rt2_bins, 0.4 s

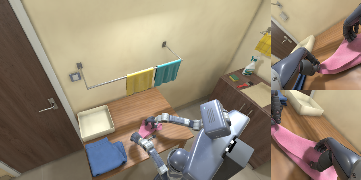R 504 -47 823, 1 12 -99, 99 17 3, 46, tips 15 16 124, 21 78 126, 4 77 125, -12 78 121, -28 81 110. L 492 140 852, 31 -7 -95, -95 5 -31, 1, tips 16 -37 125, 22 -53 126, 4 -53 125, -12 -47 122, -28 -49 109. Base. Camera 9 609 2159, 50 -48 -72, -69 -72 0

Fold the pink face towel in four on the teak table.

0 128 128 116 128 129 128 131 128 128 128 128 128 128 128 128 128 128 128 128 128 128 128 128 128 128 128 128 128 255 128 128 128 128 128 128 128 128 128 128 128 128 128 128 128 128 128 128
